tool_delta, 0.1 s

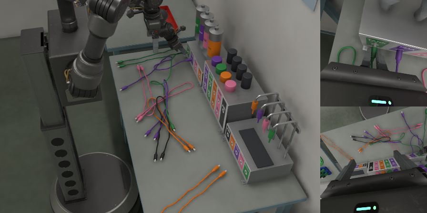R -37 913 1307, 0 100 0, -23 0 97, 110. L 137 1363 1845, 55 83 13, 23 1 -97, 15. Base. Camera 1420, 0 70 71, 100 1 0

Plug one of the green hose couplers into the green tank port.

R497500501500500500500 L507501504500502500485 B500500500
